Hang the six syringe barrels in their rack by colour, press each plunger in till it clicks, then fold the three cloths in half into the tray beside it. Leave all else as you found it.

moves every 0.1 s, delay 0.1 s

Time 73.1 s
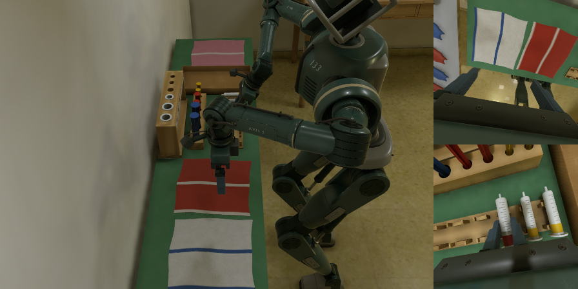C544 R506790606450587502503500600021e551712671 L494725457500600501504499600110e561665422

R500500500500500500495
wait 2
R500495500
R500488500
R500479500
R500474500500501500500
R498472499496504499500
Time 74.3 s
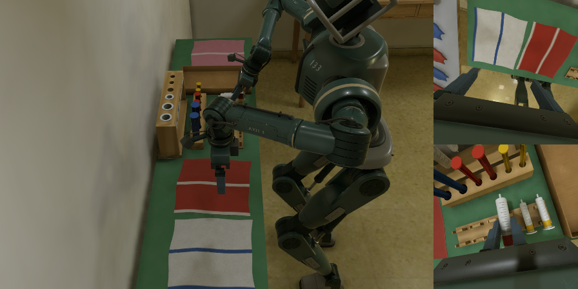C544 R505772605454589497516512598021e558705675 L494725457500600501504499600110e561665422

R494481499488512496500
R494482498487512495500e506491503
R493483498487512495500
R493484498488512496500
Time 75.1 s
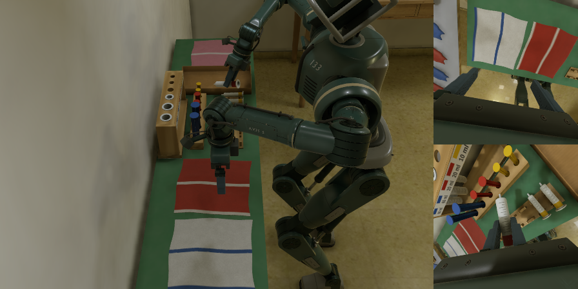C544 R499758604462590479552539576021e563700676 L494725457500600501504499600110e561665422

R492486498487512496500
R491487498488512496500
R491487498488512495500
R491487498488512495500
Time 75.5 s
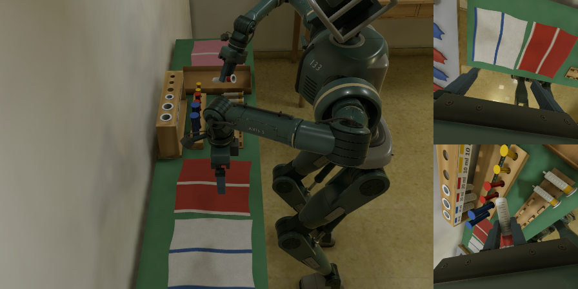C544 R496752603464588469567548557021e564700677 L494725457500600501504499600110e561665422

R491488498488513496500
R490489498487512496500
R489489498487512496500
R489489498488512496500
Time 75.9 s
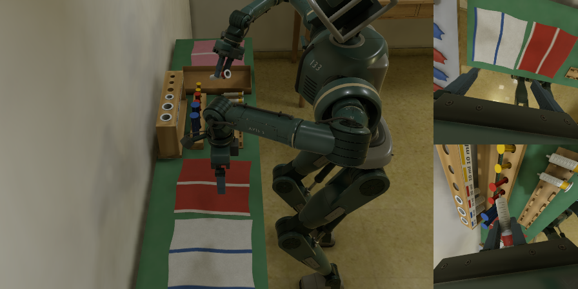C544 R492747602463584460579551535021e565700677 L494725457500600501504499600110e561665422

R488489498488512496500
R488490498487512495500
R487491499487512495500
R486490499488512496500
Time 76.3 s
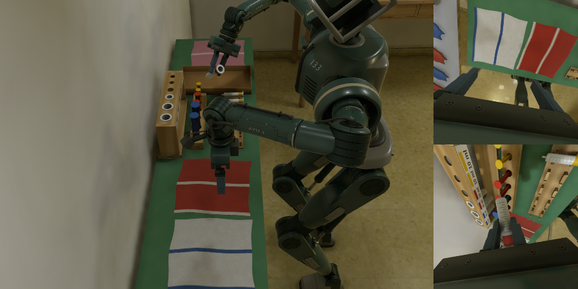C544 R487743601461579452587549511021e564700677 L494725457500600501504499600110e561665422

R486491498488512496500
R485492498487513496500
R485493499487513496500
R485493499488512496500
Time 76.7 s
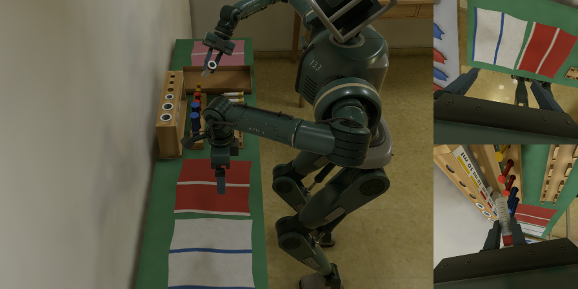C544 R480739600457572446589543486021e563700676 L494725457500600501504499600110e561665422

R484493499488512496500e495498498
R483494499488512496500e495497498
R482495499487512496500
R481496499487512496500
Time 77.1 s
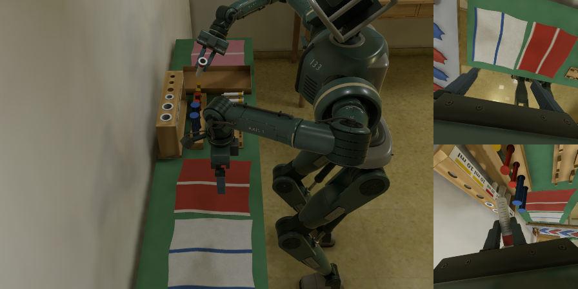C544 R473737599451565442587532463021e561700676 L494725457500600501504499600110e561665422

R480496499488512496500
R480497499488512495500
R478498499487513495500
R477498499487512496500
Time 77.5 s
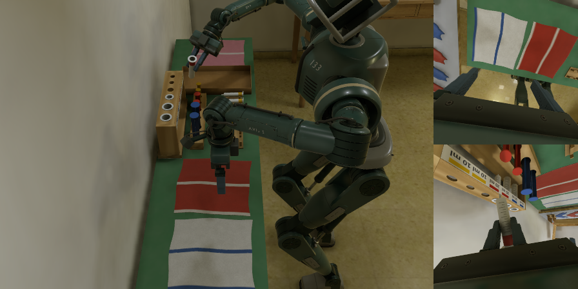C544 R465735599445558440581518444021e556700674 L494725457500600501504499600110e561665422

R475499499488512496500
R471499499490511497500
R468501499492509497500
R470506500495505499500
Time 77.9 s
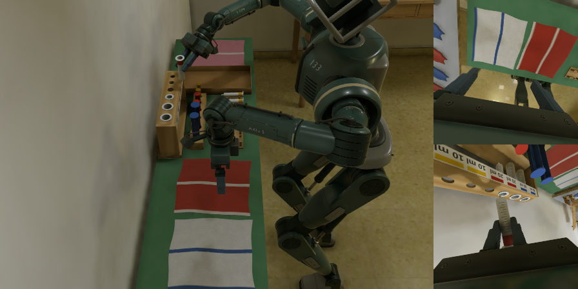C544 R453735598438552440571503429021e549702671 L494725457500600501504499600110e561665422

R476512500
R486515500
R495512500
R499507500
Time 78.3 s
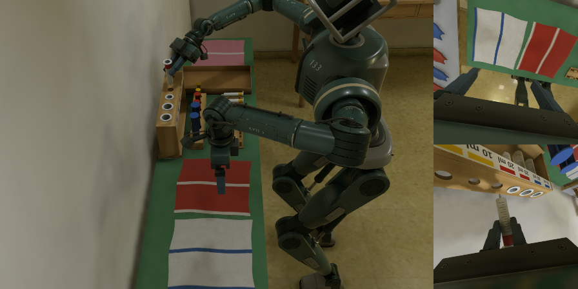C544 R445739597437550441569500427021e544704668 L494725457500600501504499600110e561665422

hold
hold
R500500500500500499500
Re499495500
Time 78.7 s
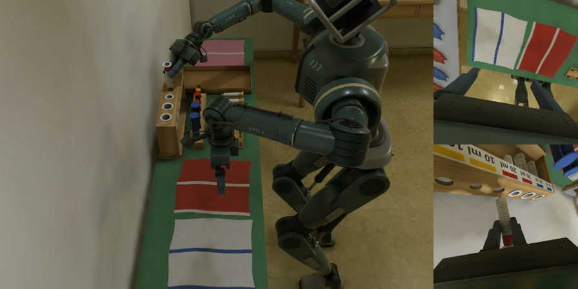C544 R445741597437550441569500427021e544705668 L494725457500600501504499600110e561665422

hold
hold
hold
hold
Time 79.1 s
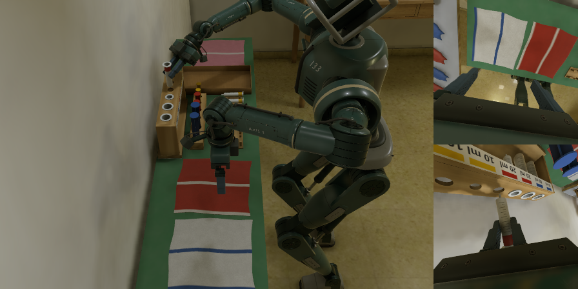C544 R445741597437551441569500427021e544704668 L494725457500600501504499600110e561666422

R500502500
R500503500
R500504501
R500505501
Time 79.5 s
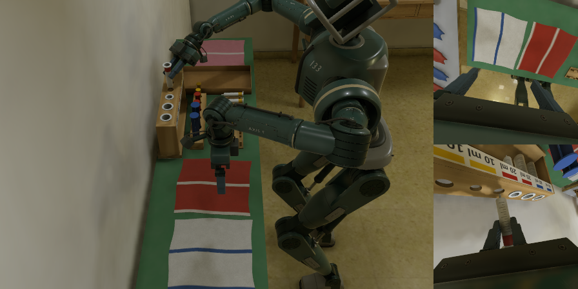C544 R445742597437551441569500427021e544704668 L494725457500600501504499600110e561666422

R500505501
R500504500
R500504500
R500505500
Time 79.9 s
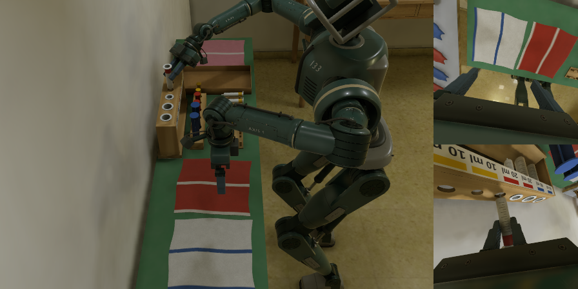C544 R445743598437551441569500427021e544705668 L494725457500600501504499600110e561666422

R500505500
R500505500
R500505500
R500506500
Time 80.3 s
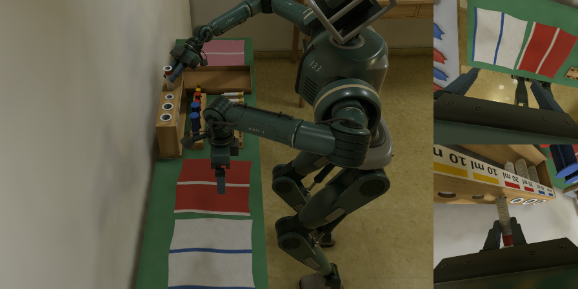C544 R445746598437551441569500427021e544706667 L494725457500600501504499600110e561666422

R500506500
R500506500
R500505500
R500505500
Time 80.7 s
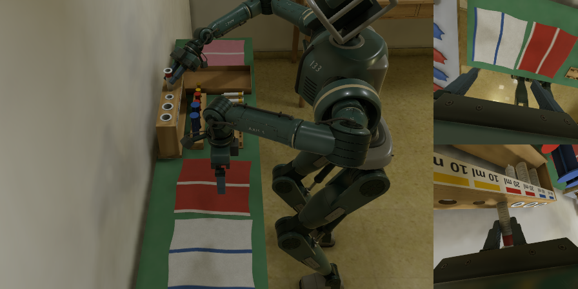C544 R445748598437551441569500427021e544707667 L494725457500600501504499600110e561666422

R500506500
R500506500
R500506500
R500505500
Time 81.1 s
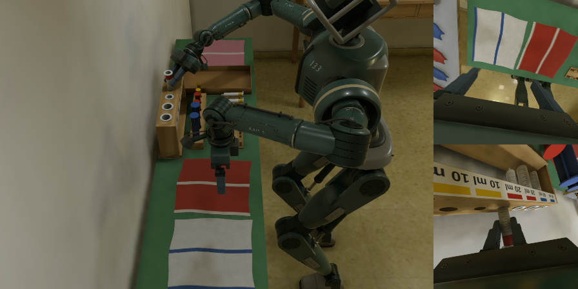C544 R445751598437551441569500427021e543708667 L494725457500600501504499600110e561666422

R500505500
R500505500
R500506500
R499506500
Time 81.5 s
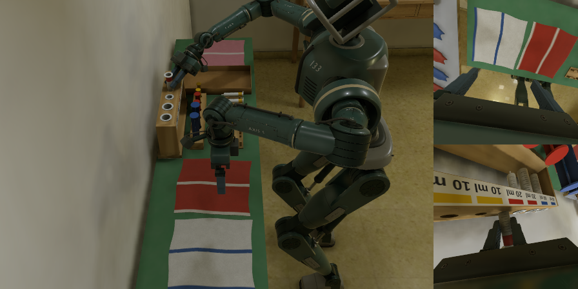C544 R445753598438551441569500427021e543709667 L494725457500600501504499600110e561666422

R499505500
R500504500
R500503501
hold
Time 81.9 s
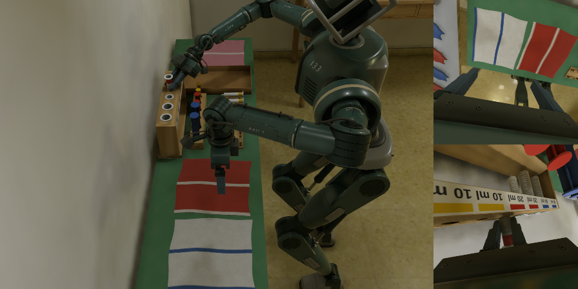C544 R445755598437551441569500427021e543710666 L494725457500600501504499600110e561666422

hold
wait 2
R500500500500500500520
hold
hold
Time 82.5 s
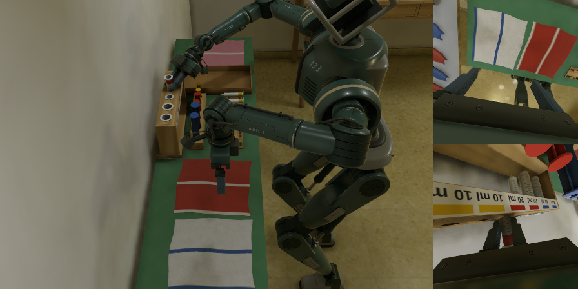C544 R445755598438551440569500427031e543710666 L494725457500600501504499600110e561666422

hold
hold
hold
hold
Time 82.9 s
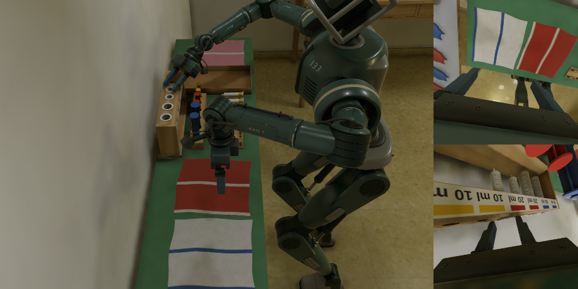C544 R445755598438551441569500427041e543710666 L494725457500600501504499600110e561666422

hold
hold
R503495503
R506489506
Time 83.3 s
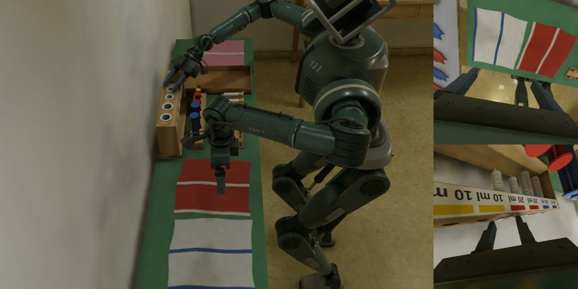C544 R445754598438551440569500427041e543710667 L494725457500600501504499600110e561666422

R510484508502497501500
R513483509505494502500
R516484509509491504500
R518485508512489505497
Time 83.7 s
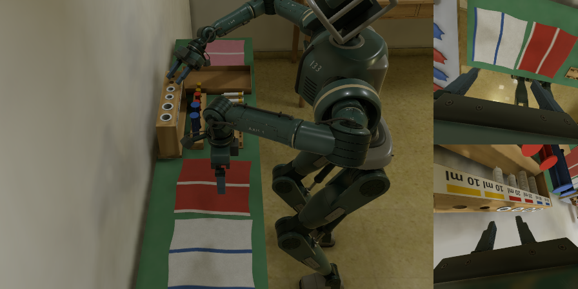C544 R450748602440553439574507433041e549707670 L494725457500600501504499600110e561666422

R519489508513488504500
R519492507513487504500
R519495505513487504500
R519498504513487504500
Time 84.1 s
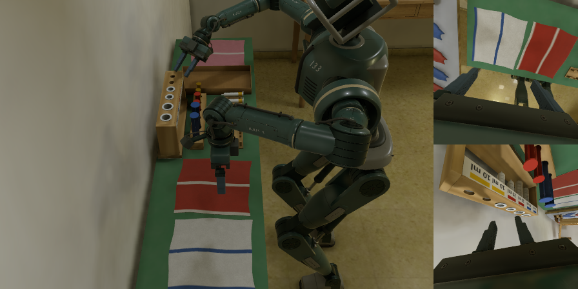C544 R457744605447559440583522448038e553706672 L494725457500600501504499600110e561666422

R519500504513487505500
R518501505513487505500
R517501503513487505500
R517502503513487504500
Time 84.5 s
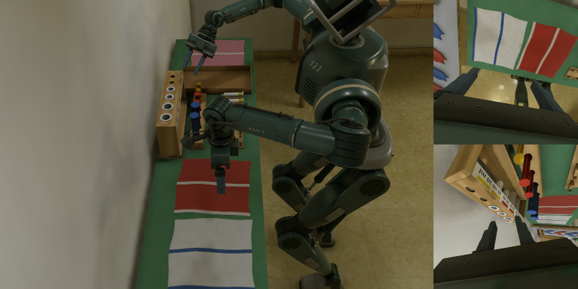C544 R466744607454568443589538473038e557704674 L494725457500600501504499600110e561666422

R517503503513487504500
R516502503513487504500e506494503
R516502503513487505500
R516502504513487505500
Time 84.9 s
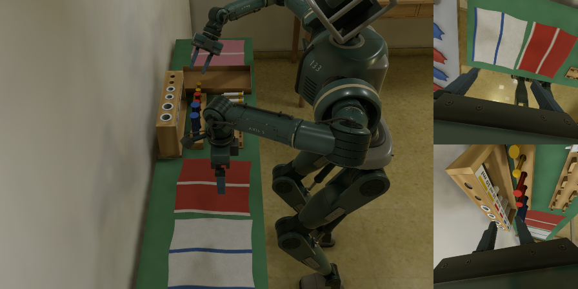C544 R472744608459574447589546495038e559703675 L494725457500600501504499600110e561666422

R516503504513488504500
R515502503513488504497
R515503503513487504500
R515503504513487505500
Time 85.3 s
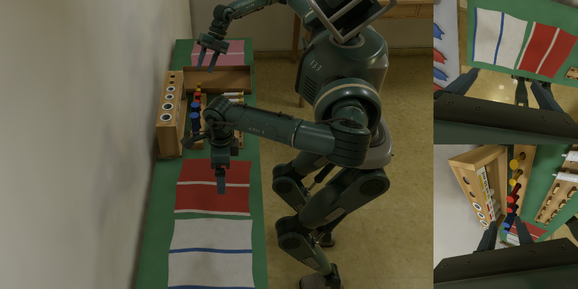C544 R479746610463582456583551523035e562701676 L494725457500600501504499600110e561665422

R515504504513487505500
R515504504513487504500
R514505503513487504500
R514506503513487505500
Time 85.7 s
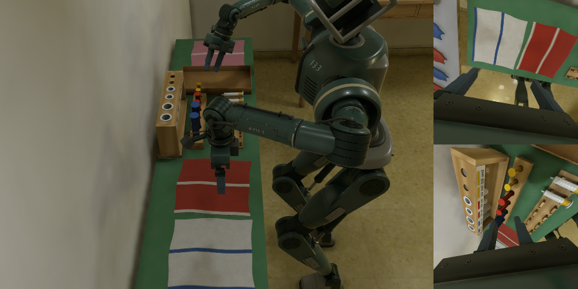C544 R486747612464586465572550548035e565701677 L494725457500600501504499600110e561665422

R514507504513487505500
R514508504513488504500
R513509503513488504500
R512510503513487504500
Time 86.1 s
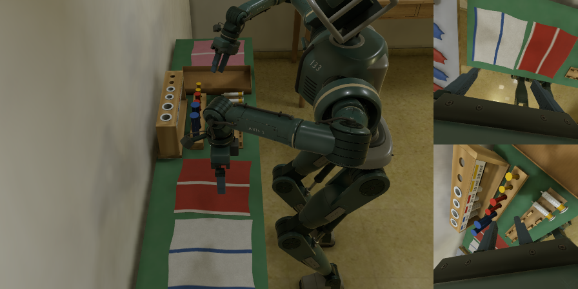C544 R491751614463590475558543569035e568701678 L494725457500600501504499600110e561665422

R512510503513487505500
R512511504513487505497
R511512503513487504497
R511514503513488504500
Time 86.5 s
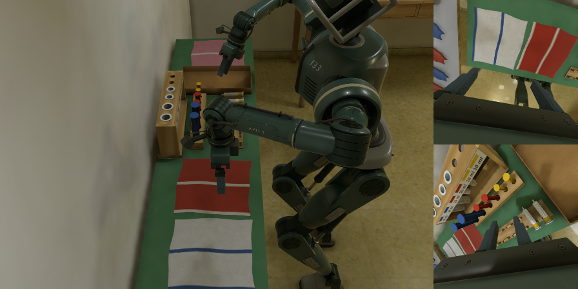C544 R496754615461591484542534584032e569702678 L494725457500600501504499600110e561665422

R510515502512488505500
R510515503512487505500
R510517503513487504500
R509519502513488504500
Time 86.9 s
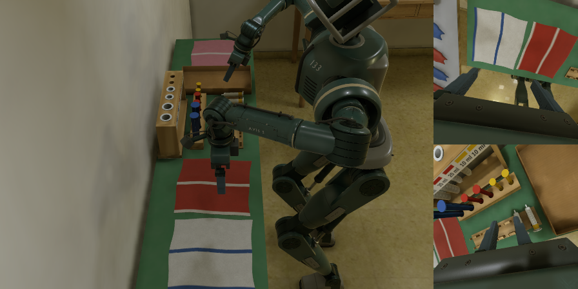C544 R500761616457590492523519595032e571703678 L494725457500600501504499600110e561665422

R508522502513488504500
R508524502512488505500
R508527501508492503500
R508528500504496501500e496503500
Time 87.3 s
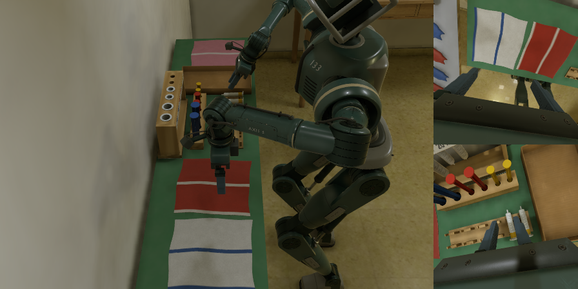C544 R504772617451587501505502600032e571706678 L494725457500600501504499600110e561665422

R506524500
R504517500
R503510500500500500500
R501504500
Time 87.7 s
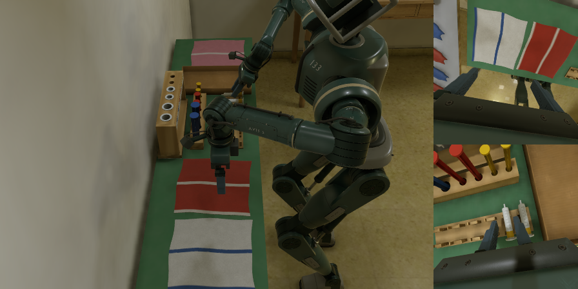C544 R506780617451587501503500600032e569707678 L494725457500600501504499600110e561665422

hold
hold
R500504500
R500508500
R500513500
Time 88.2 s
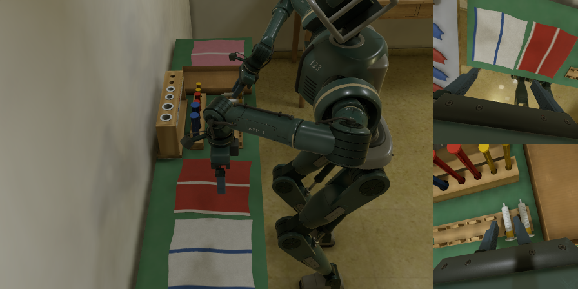C544 R506781617451587501503500600032e568708678 L494725457500600501504499600110e561665422

R500515500
R500516500501500501500
R500516500
R500512500
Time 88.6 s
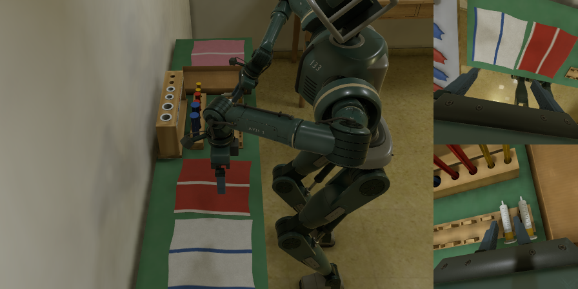C544 R506787617450587502503500600032e567710677 L494725457500600501504499600110e561665422

R500508500
hold
hold
R500500500
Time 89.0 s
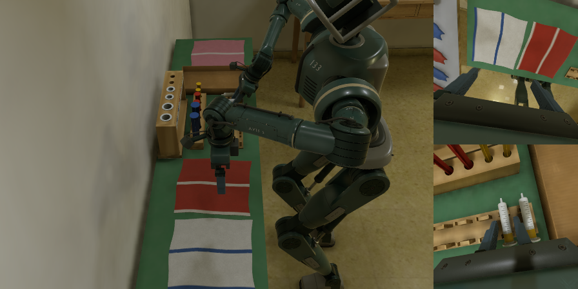C544 R506791617450586502503499600032e565711677 L494725457500600501504499600110e561665422

R500500501500500500495
hold
R500500500500500500495
R500500500500500500495
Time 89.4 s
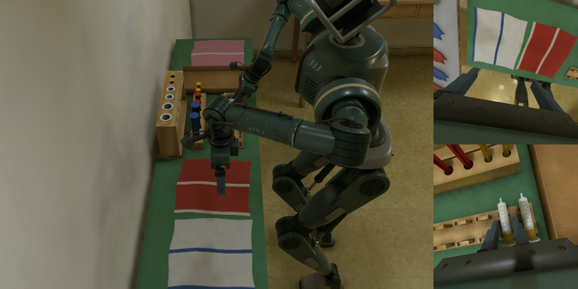C544 R506791618450587502503499600024e566711677 L494725457500600501504499600110e561665422

R500500500500500500495
R500500500500500500495
R500500500500500500495
R500500500500500500495
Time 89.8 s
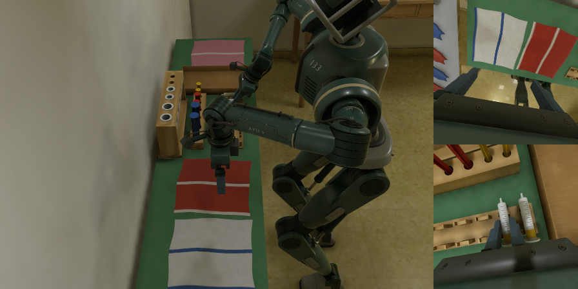C544 R506791618450586502503499600016e566711677 L494725457500600501504499600110e561665422

hold
R500500500500500500495
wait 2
R500495500
R500488500
R500479500
R499474500499501500500
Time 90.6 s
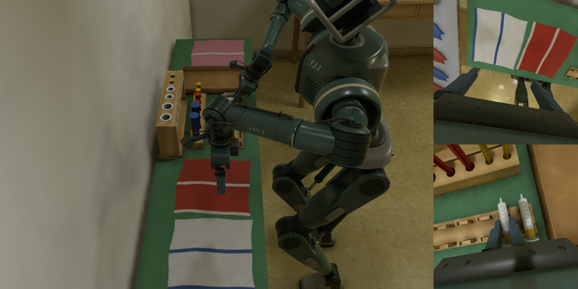C544 R506787618450587502503499600016e567710677 L494725457500600501504499600110e561665422

R498472500496505498500
R497473499492508497500
R497475498489510496500
R496477499488512496500
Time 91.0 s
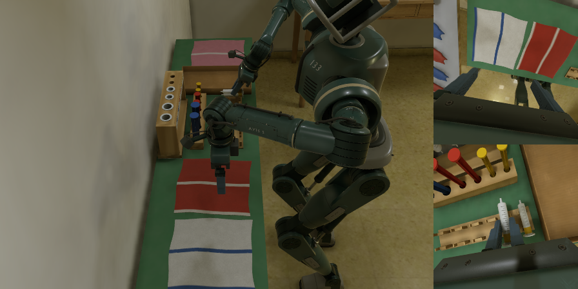C544 R505776617453588499511507599016e571706678 L494725457500600501504499600110e561665422

R495479499488512496500
R494481498488512495500
R494483498488512495500
R494484498487512496500
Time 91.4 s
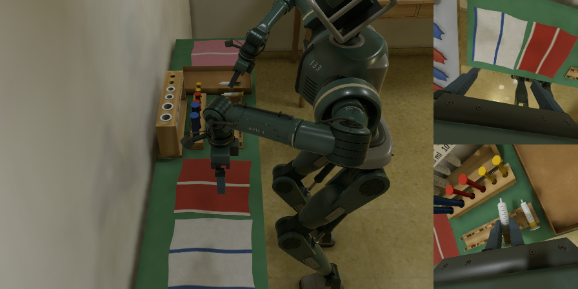C544 R503767616458590491530523593016e573704679 L494725457500600501504499600110e561665422

R493484499487512496500
R493485498488512496500
R492485498488512496500
R492486498488512496500
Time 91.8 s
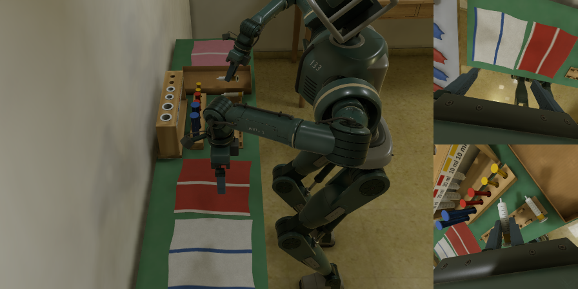C544 R501761616461591483545535582016e574703679 L494725457500600501504499600110e561665422

R491487498487512495500
R491487498487512495500
R491487498488512496500
R491487498488513496500
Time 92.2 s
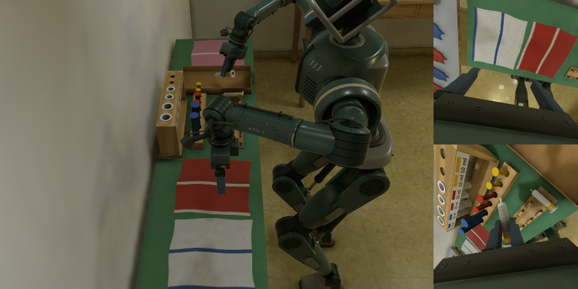C544 R497755615464589473562545565016e574702679 L494725457500600501504499600110e561665422

R490488498488513496500
R490489498488512496500
R490489499488512496500
R489489499487512496500
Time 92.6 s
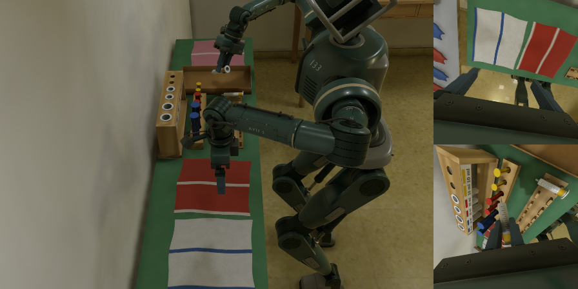C544 R493749614464586463576550541016e573702679 L494725457500600501504499600110e561665422

R489490498487512496500
R488490498487512495500
R487490498488512496500
R487491498488512496500
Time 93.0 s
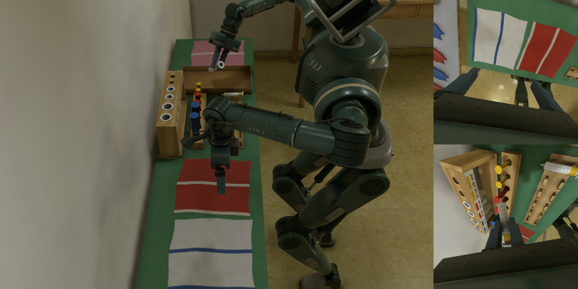C544 R488745613462580454585550517016e572702679 L494725457500600501504499600110e561665422

R487492498487512496500
R486492499487512496500e496497499 Le500500500
R485492499488513496500
R485493499488513496500
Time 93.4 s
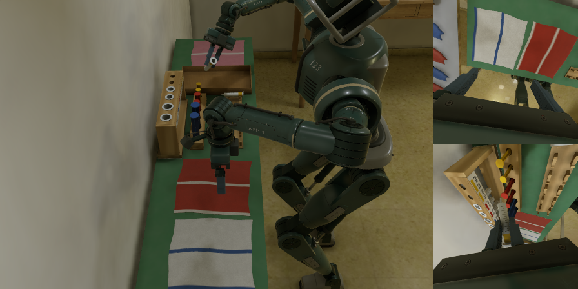C544 R482741612458574447589545492016e570701678 L494725457500600501504499600110e561665422

R485494499488512495500
R484494499487512496500
R483495498487512496500
R482496499488512496500
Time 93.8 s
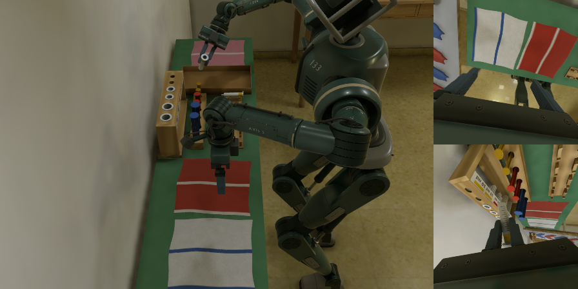C544 R475739611453567443588535469016e567702678 L494725457500600501504499600110e561665422

R481496499488512496500
R481496499488512496500
R480497499487513496500
R479498499487512496500
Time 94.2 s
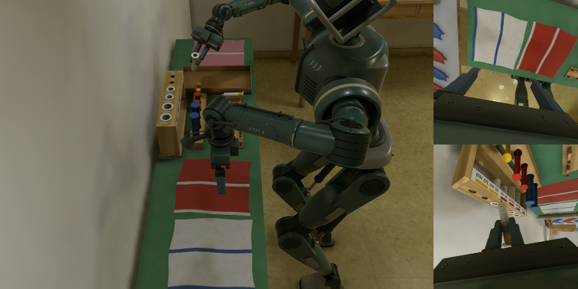C544 R467737611447560440583522448016e563702677 L494725457500600501504499600110e561665422

R477499500488512495500
R475499499488512496500
R472499499490511497500
R469501499492509497500
